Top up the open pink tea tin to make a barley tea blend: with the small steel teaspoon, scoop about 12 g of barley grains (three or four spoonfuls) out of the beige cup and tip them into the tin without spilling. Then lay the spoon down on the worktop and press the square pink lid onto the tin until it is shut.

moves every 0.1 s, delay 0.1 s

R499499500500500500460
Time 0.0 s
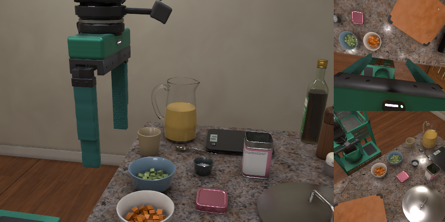C519 R479559369500600500484500401128e376495394

R500500504500500500460
R503503510500500500460
R507506520
R511508529
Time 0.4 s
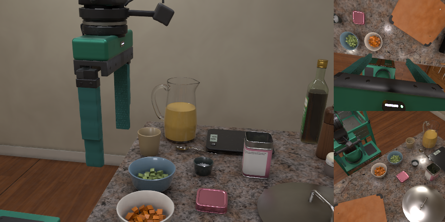C519 R480560372500600500484500401123e376495393

R515511538500500500460
R518513544500501499460
R519515548500501499465
R518514547
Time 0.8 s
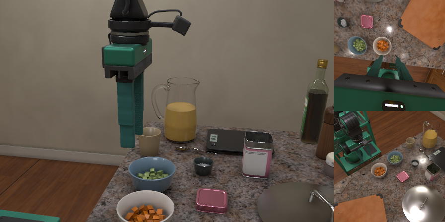C519 R487565389500600499483499401034e380494392

R519515547501500500500
R519515548
R519515546
R519516547
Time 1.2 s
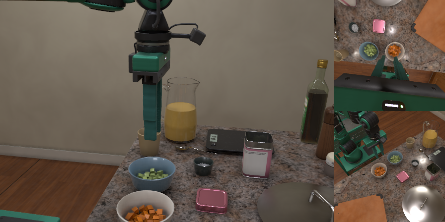C519 R496572410499600499483499402032e390494392

R519517547
R519516546
R519517548501501499500
R518516546
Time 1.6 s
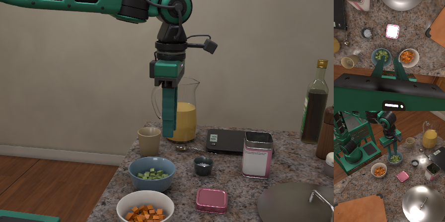C519 R505580430499600500483499402032e404496396

R519517545
R518517544
R517516543
R516515540
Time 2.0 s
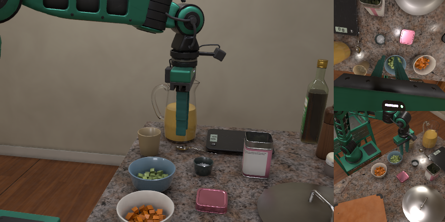C519 R513587450500600500482500402032e418499403

R516516539500501500500
R515515538
R514515538
R514515536
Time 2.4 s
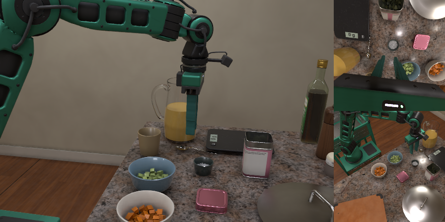C519 R520594467499600500481499402032e430505413

R514515534
R513515534
R513514533
R513514533
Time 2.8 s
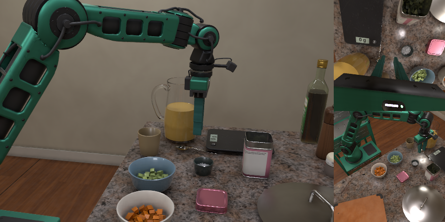C519 R527601482499600500481499402032e440513424

R511512528
R507508521
R503504511
R500501504
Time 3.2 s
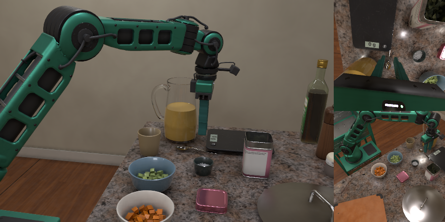C519 R531606492499600500481499402032e447520433

hold
R499499501
hold
R498502500
R497507499
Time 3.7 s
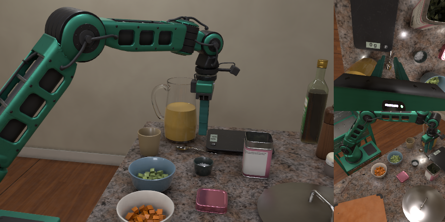C519 R531607493500600500481500402032e447521434

R497515499500498499500
R496522498500497499500
R495524499500498500500
R496524500500498500500
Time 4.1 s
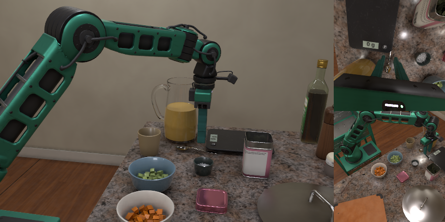C519 R530614492500600500484500401032e447521433

R497521500
R498516499
R499510500
R499505500
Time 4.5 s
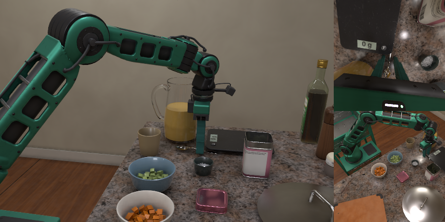C519 R530623492500600500485500401032e449522433

R499502500
hold
hold
R499501500500500500468
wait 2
